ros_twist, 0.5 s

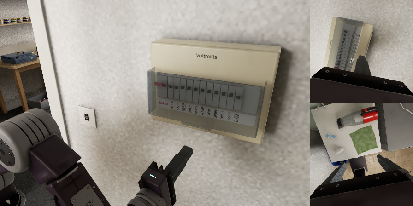R 491 -188 1277, 0 0 -100, 0 -100 0, 110. L 498 443 1350, 13 97 22, 3 22 -97, 0. Camera 658 -21 1705, -43 81 -41, 89 46 -1

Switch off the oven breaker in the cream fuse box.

right_twist: {linear: {x: 0.000, y: 0.002, z: 0.001}, angular: {x: 0.00, y: 0.00, z: 0.00}}
right_gripper: {position: 0.110}
left_twist: {linear: {x: 0.002, y: 0.133, z: 0.043}, angular: {x: 0.32, y: -0.05, z: 0.00}}
left_gripper: {position: 0.000}
